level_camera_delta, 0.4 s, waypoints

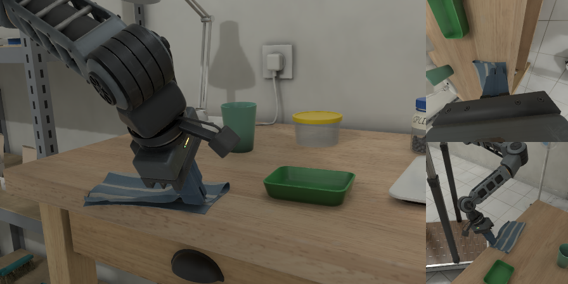R -37 215 588, 22 82 53, -31 57 -76, 2. Camera 1042, -1 24 97, 100 5 0

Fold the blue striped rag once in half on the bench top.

R500501500500500500518
